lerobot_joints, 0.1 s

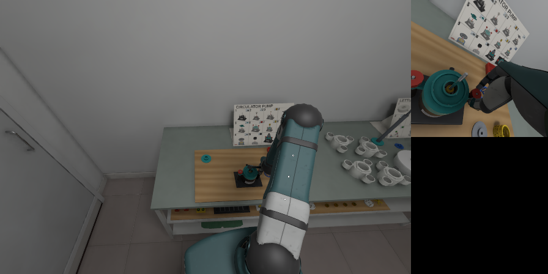R joints 32 57 114 -29 0, 498 -258 871, 0 0 -100, 85 -53 0, 14, tips 16 27 124, 15 67 125, 7 45 69. Torso joints 787. Camera 19 158 1739, 67 -12 -73, -18 -98 0
{"j1.pos": 32.2, "j2.pos": 57.0, "j3.pos": 114.4, "j4.pos": -28.6, "j5.pos": -0.1, "grip.pos": 15, "thumb_x.pos": 16.1, "thumb_y.pos": 27.0, "thumb_z.pos": 123.7, "index_x.pos": 14.8, "index_y.pos": 67.4, "index_z.pos": 125.3, "middle_x.pos": 6.8, "middle_y.pos": 45.1, "middle_z.pos": 69.4, "t1.pos": 787.4}

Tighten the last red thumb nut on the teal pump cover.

{"j1.pos": 32.2, "j2.pos": 57.0, "j3.pos": 114.4, "j4.pos": -28.5, "j5.pos": -0.1, "grip.pos": 18, "thumb_x.pos": 8.1, "thumb_y.pos": 26.0, "thumb_z.pos": 123.7, "index_x.pos": 21.8, "index_y.pos": 68.4, "index_z.pos": 125.3, "middle_x.pos": 6.8, "middle_y.pos": 45.1, "middle_z.pos": 68.7, "t1.pos": 787.4}
